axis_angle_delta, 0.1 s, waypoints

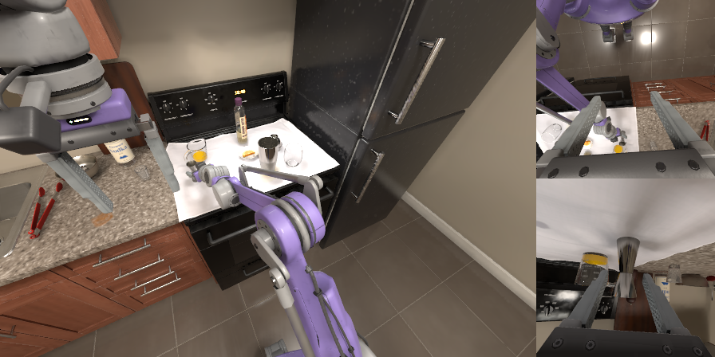R 744 -20 70, 83 27 -49, -30 95 1, 56. L 282 53 448, 0 0 -100, 0 100 0, 80. Camera 31 -34 673, 63 -30 -72, -43 -90 0

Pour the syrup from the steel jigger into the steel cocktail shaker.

right position: -5.1 -1.6 5.1
left position: 0.0 0.0 0.0
